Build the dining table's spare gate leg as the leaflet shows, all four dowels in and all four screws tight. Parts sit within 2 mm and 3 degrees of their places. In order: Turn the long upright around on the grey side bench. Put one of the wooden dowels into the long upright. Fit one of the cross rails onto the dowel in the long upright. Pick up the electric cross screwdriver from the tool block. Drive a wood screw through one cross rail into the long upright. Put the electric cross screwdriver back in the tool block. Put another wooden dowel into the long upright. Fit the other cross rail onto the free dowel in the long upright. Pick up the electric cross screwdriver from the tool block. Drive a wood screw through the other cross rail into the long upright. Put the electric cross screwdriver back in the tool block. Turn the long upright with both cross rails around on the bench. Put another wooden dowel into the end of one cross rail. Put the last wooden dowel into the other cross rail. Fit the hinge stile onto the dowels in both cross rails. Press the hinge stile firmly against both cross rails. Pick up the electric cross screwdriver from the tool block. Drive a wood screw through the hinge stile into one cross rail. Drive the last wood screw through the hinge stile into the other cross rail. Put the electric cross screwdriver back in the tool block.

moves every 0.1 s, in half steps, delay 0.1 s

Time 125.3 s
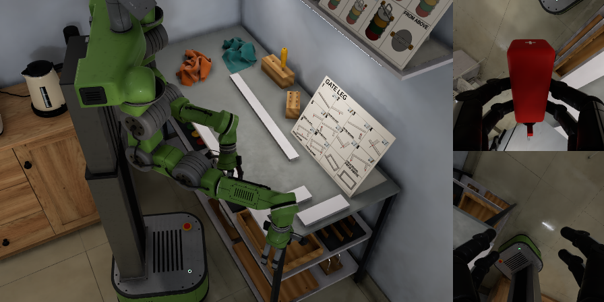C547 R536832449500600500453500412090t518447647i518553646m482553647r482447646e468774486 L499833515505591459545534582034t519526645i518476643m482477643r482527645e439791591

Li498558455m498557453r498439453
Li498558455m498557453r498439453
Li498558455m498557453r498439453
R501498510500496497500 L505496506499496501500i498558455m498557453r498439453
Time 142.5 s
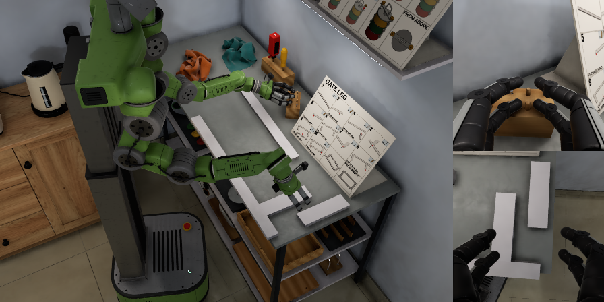C547 R555829504532593519552500414090t518447647i518553646m482553647r482447646e459786501 L568845656596526487487500401010t518513647i518487647m482484647r482513647e450804620

Lt500495500i500506500m500506500r500494500
Lt500495500i500505500m500506500r500494500
Lt500495500i500506500m500501500r500499500
Lt500498499i500504498m500506497r500493497
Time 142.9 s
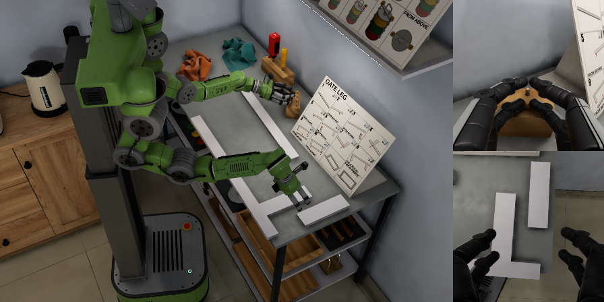C547 R555829504532593519552500414090t518447647i518553646m482553647r482447646e459786501 L568845657596526487487500401000t518507647i518492647m482488648r482509648e450804621

Lt500496497i500507496m500510495r500490495
Lr500490495
hold
L499496499i500506497
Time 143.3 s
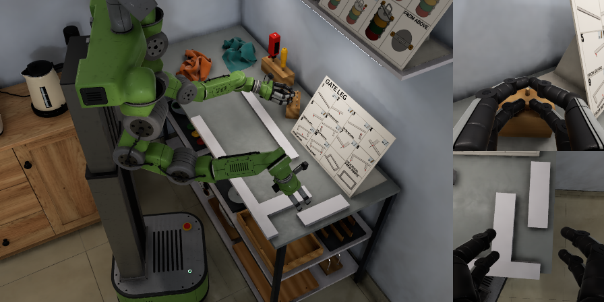C547 R555829504532593519552500414090t518447647i518553646m482553647r482447646e459786501 L568845656596526487487500401000t518506646i518494646m482489647r482508647e450804621

L497490500
L497484500
L497478500
L496474498
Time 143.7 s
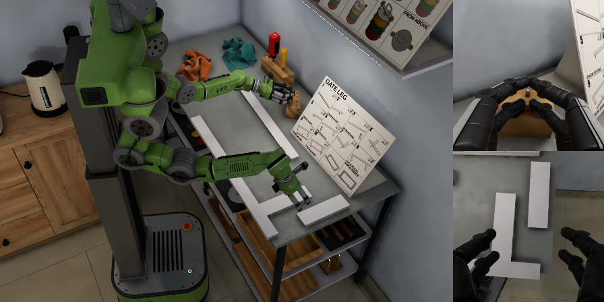C547 R555829504532593519552500414090t518447647i518553646m482553647r482447646e459786501 L568843657596526487487500401000t518506646i518494646m482489647r482508647e449803620

L492472500
L483466502
L473462503
L469462505
